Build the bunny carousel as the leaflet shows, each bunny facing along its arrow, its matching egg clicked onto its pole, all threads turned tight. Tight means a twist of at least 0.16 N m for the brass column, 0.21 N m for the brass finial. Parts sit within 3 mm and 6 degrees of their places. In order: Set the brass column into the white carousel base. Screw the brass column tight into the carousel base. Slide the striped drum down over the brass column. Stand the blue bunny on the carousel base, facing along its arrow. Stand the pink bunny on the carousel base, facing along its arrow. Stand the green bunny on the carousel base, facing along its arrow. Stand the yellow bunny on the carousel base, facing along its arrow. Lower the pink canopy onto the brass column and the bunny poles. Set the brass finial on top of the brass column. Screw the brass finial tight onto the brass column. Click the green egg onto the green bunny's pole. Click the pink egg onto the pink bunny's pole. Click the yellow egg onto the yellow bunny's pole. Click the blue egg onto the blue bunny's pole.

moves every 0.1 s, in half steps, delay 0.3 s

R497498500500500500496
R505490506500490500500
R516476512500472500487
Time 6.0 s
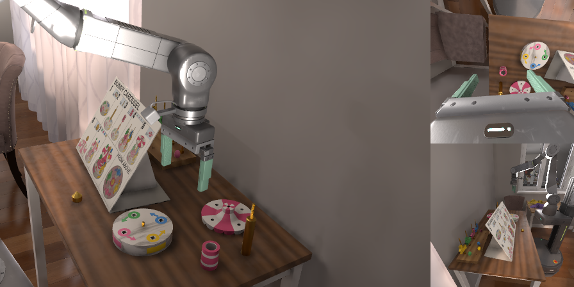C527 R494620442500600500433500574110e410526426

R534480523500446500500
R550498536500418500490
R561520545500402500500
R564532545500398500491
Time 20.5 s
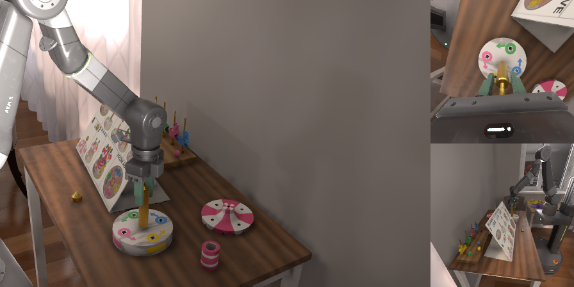C527 R469665483500600500530500595036e419535453

R499500499500388500500
R499498499500390500500
R500498500500390500500
R499498499500388500500
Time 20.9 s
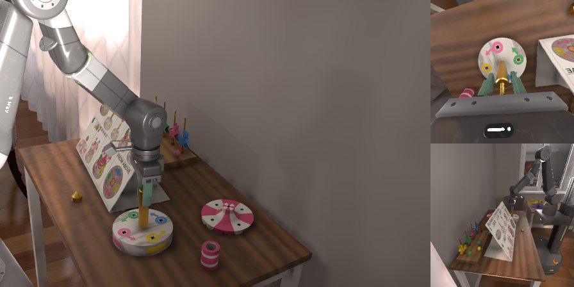C527 R469665483500600500449500586036e419535452

R499500499500388500500
R499500499500388500500
R499500499500388500500
R499498499501388499500
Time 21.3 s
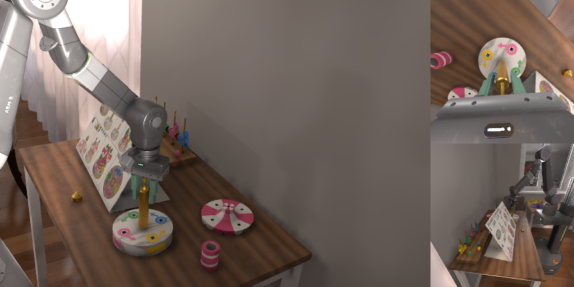C527 R469665483500600500402500520036e419535453

R499498499501390499500
R499498499500390500500
R499500499500388500500
R499500499500388500500
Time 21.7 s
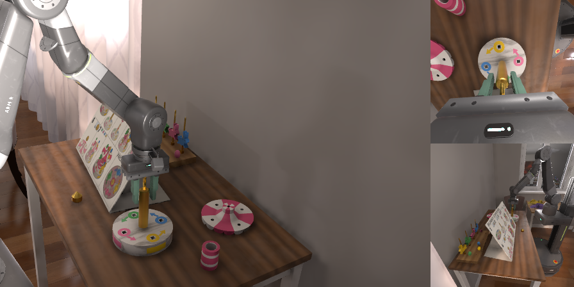C527 R469665483500600500419500441036e419535453

R499498499500388500500
R499498499500392500500
R499498499501410499500
R499500499501432499464
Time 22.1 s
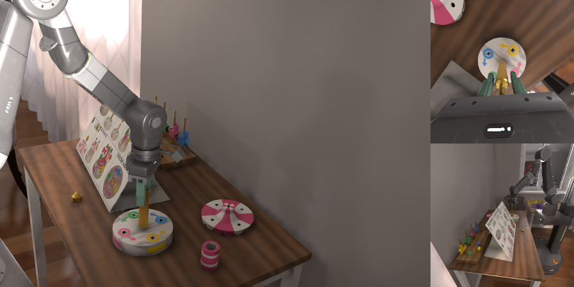C527 R469665482500600500489500401036e419535453

R499498499500462500500
hold
hold
hold
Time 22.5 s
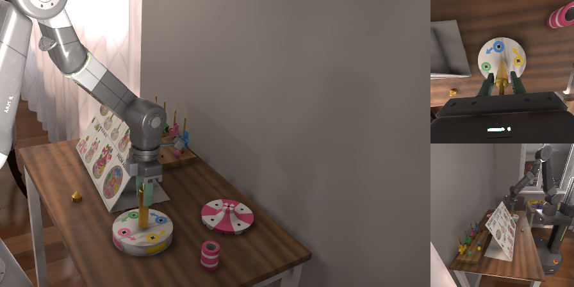C527 R469665482500600500553500415036e419535452

hold
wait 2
R499500499500526500500
R499500499500554500500
R499500499500580500500
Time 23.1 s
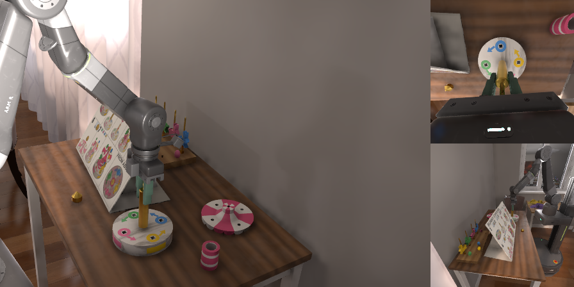C527 R469665483500600500558500418025e419535452

R499500499500600500500
R499500499500610500500
R499500499500612500500
R499500499500612500500
